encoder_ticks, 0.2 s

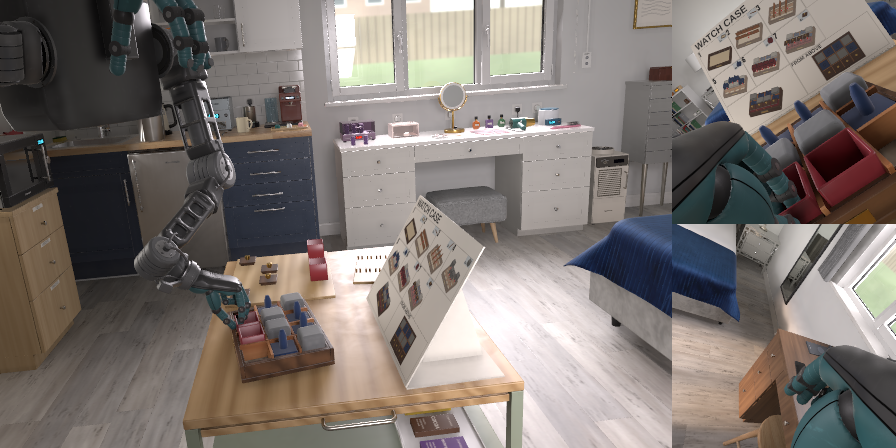R joints 77 67 -49 89 -108 83 -163, 598 -448 606, 0 0 -100, 100 0 0, 96, tips 15 -12 123, 21 106 124, 4 106 125, -13 107 122. L joints 15 -1 -81 72 -27 -101 119, 332 -26 58, 16 14 -98, -73 -65 -21, 0, tips 15 -39 124, 24 -53 126, 7 -54 125, -10 -42 56. Torso joints 568. Base. Camera 1032 -936 590, -42 87 -28, 91 41 -7
2920,2806,1491,3065,823,2996,193,96,15,-12,123,21,106,124,4,106,125,-13,107,122,2223,2041,1128,2872,1738,900,3405,0,15,-39,124,24,-53,126,7,-54,125,-10,-42,56,568,0,0,2048

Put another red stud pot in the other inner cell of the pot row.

2920,2806,1491,3065,823,2996,192,96,15,-12,123,21,106,124,4,106,125,-13,107,122,2223,2040,1128,2872,1738,899,3405,5,15,-35,124,24,-57,126,7,-58,125,-10,-42,56,568,0,0,2048
